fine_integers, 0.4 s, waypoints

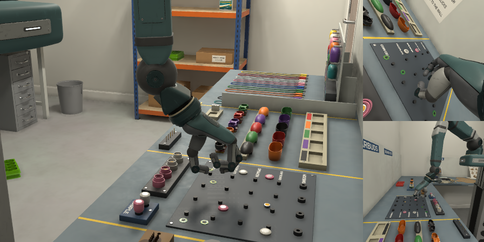R 445 289 844, 3 -4 -100, 77 64 0, 10, tips 18 29 106, 18 65 107, 6 43 74. Camera 861 -394 1227, -56 77 -32, 81 59 1
44488,28942,84360,13124,27990,-390,974,1783,2919,10631,1801,6463,10741,630,4323,7378

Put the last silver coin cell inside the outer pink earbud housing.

54579,29752,83430,18031,26668,927,974,1800,2881,10675,1797,6464,10734,630,4326,7393
